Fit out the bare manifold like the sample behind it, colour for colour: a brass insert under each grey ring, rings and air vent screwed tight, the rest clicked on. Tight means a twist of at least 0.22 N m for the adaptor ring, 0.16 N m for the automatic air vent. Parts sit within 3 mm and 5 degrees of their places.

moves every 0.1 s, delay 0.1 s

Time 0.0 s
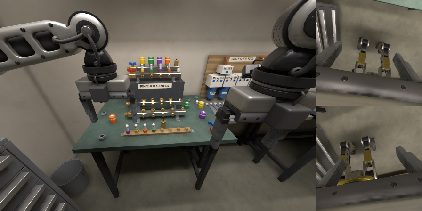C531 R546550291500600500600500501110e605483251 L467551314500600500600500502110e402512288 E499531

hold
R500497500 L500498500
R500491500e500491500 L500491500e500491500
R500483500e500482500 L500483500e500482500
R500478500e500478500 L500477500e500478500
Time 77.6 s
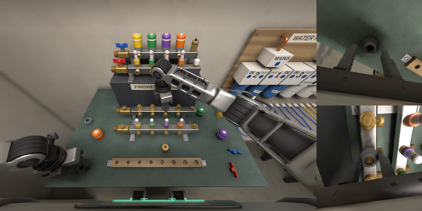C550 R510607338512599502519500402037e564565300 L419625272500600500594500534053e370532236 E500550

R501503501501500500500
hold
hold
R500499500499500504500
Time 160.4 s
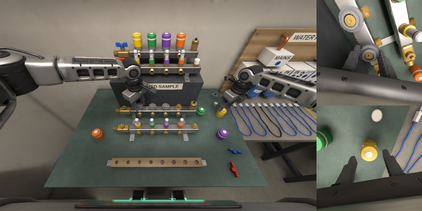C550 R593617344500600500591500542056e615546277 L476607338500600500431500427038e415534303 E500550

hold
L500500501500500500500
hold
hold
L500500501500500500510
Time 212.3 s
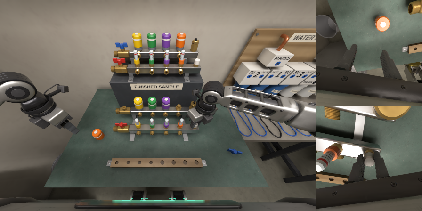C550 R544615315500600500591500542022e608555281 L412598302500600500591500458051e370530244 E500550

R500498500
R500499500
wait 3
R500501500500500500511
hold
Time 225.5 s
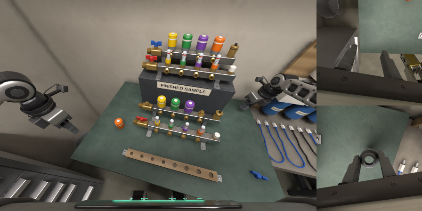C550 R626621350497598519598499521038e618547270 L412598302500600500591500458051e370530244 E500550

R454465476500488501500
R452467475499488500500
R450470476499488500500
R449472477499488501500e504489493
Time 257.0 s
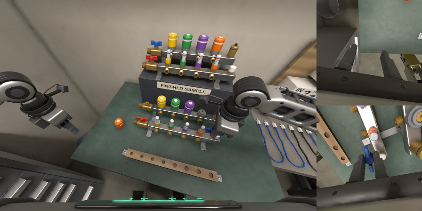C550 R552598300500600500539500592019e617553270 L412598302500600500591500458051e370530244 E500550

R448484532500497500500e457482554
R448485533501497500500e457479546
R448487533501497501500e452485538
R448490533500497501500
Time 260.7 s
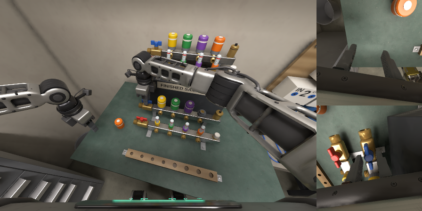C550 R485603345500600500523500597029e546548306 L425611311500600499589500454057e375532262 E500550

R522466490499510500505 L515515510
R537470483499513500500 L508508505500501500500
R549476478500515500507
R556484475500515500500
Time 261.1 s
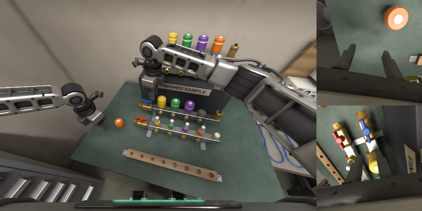C550 R497590339499600500539500592029e558544307 L430617314500600500587500451057e380534271 E500550

R557490474499515500509e560498486
R558495473499515499500e559495481
R558497473499514499500e557498475
R558500473499513500500e554500469
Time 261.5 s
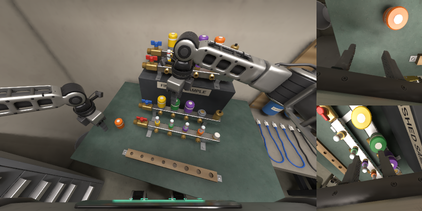C550 R522585328500600501558500581038e585544302 L430617314500600500587500451057e379534271 E500550

R558502474499513500505
R558504473499514500500
R558506473499514500500
R558507473499513500500
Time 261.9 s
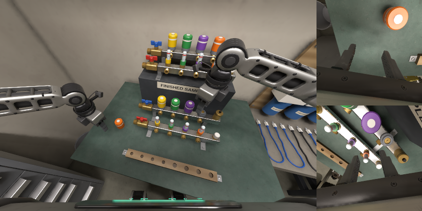C550 R548586317499600500574500568043e608544285 L430617314500600500587500451057e379534271 E500550

R557508474499513500504
R557511474499513499500
R556513474499512499500
R553515476500512500500
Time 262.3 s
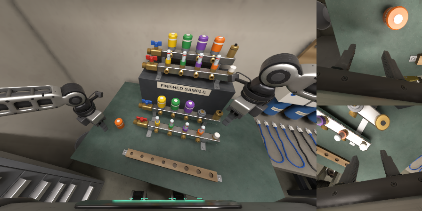C550 R573590305500600500586501552047e625539260 L430617314500600500587500451057e379534271 E500550

R548516478500512500503
R537516483500510499500
R524514488500506499500
R512508494500503500500
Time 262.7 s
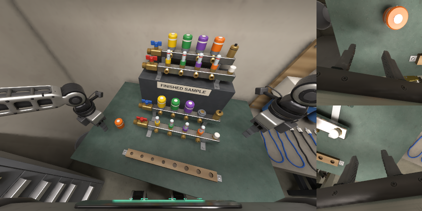C550 R591597297500600500593500538050e630529238 L430617315500600500587500451057e379534271 E500550

hold
R500500500
hold
B500500499
B500500489
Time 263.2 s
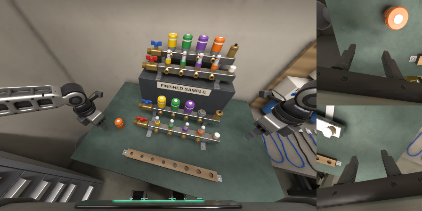C550 R593598295499600500593500536050e630527235 L430617314500600500587500451057e379534271 E500550

B500500472
R501500500 L501500501 B500500456
B500500450
B500500454
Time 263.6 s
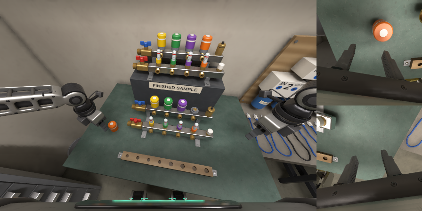C550 R593598296500600500593500536050e630527238 L430617315500600500587500451057e378534269 E500550

B500500468
hold
R499500500 L499500499
hold
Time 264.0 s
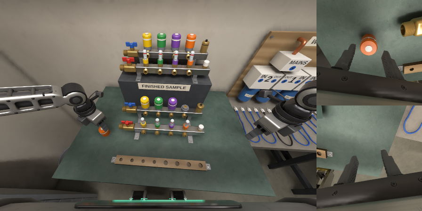C550 R593598296499600500593501536050e630527235 L430617315500600500587500451057e380534272 E500550

hold
hold
L500509500
L500517500
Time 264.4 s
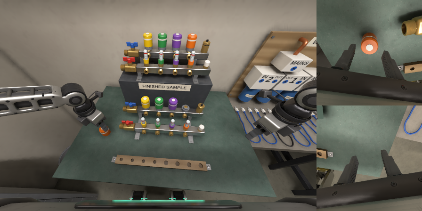C550 R593598296499600500593500536050e630528235 L430617315500600500587500451057e379534271 E500550

L501520500
L501519500
L500516500
L500512500
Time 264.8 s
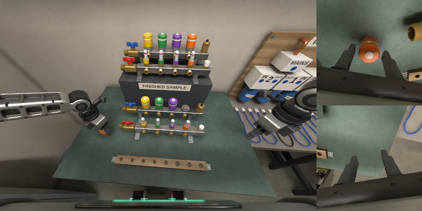C550 R593598296499600500593500536050e630527235 L430625314500600500587500451057e381537273 E500550

L500508500
L500503501500500500460
L500501500500500500460
L500500500500500500460
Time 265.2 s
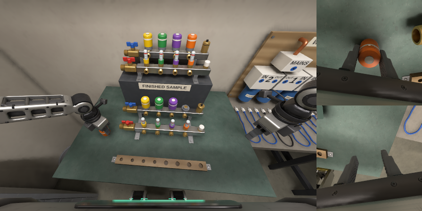C550 R593598296499600500593500536050e630527235 L430628315500600500587500451041e382539274 E500550

hold
L501498500
L501488500
L504476500
L514463500
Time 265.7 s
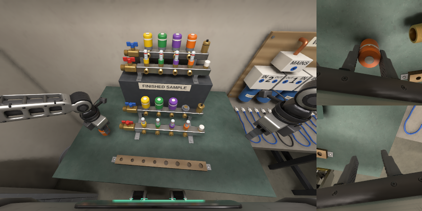C550 R593598295500600500593500536050e630528235 L431625314500600500587500451041e381538273 E500550

L526456500e504485509
L538456502e511484520
L546459503e521486530
L550464504e526487534
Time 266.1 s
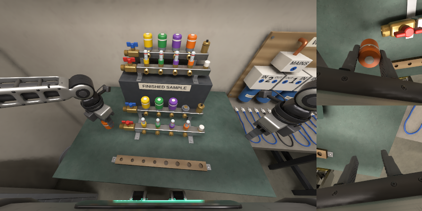C550 R593598296500600500593500536050e630527235 L444606315500600500587500451041e383532277 E500550

L553468505
L555472505
L557474506
L558477507
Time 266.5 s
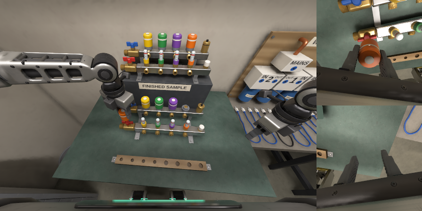C550 R593598296500600500593500536050e630527235 L467593317499600500587500451041e397527293 E500550

L558479508e550490527
L559483509e554490523
L560486510e555491518
L561490511
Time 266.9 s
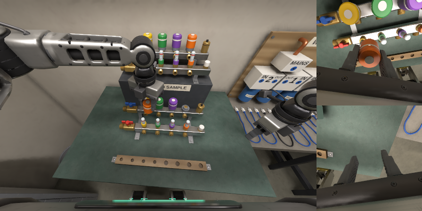C550 R593598296500600500593500536050e630527235 L493584321499600499587500452041e420523305 E500550

L561494513
L560501515
L558508517
L550518520
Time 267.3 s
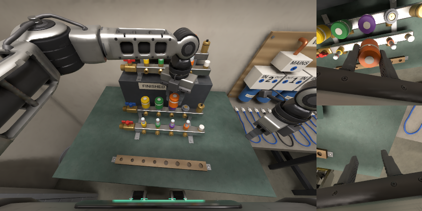C550 R593598296500600500593500536050e630528235 L520583327499600499587500452041e447523309 E500550

L540526522
L525527520
L512523515
L503514508
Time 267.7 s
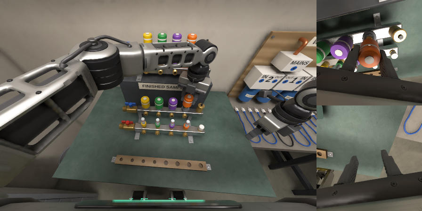C550 R593598296500600500593500536050e630528235 L535593334500600499587500452041e469531305 E500550

L500505503
hold
hold
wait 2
L499504499e498497500
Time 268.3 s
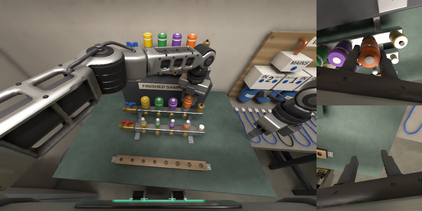C550 R593598296499600500593500536050e630527235 L535595336500600500587500451041e471533304 E500550

L498508498e498501501
L499512499e499505500
Re500500500 L500514500
L500515501
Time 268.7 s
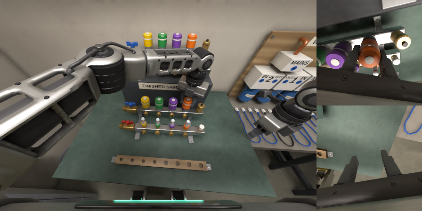C550 R593598295499600500593501536050e630527235 L535598335500600500587500451041e471533305 E500550

L500515500501500499500
L500517500
hold
L500511500
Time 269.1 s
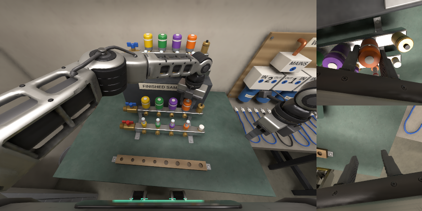C550 R593598296500600500593500536050e630528236 L535601336501600501587500451041e471534305 E500550

L499505500
L499501500
L500498500
hold
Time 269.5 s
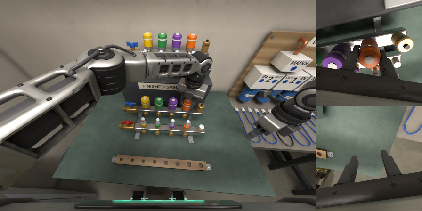C550 R593598296499600500593501536050e630528235 L535600336501600501587500451041e470534305 E500550

hold
hold
L500499500
L500500500499500500510
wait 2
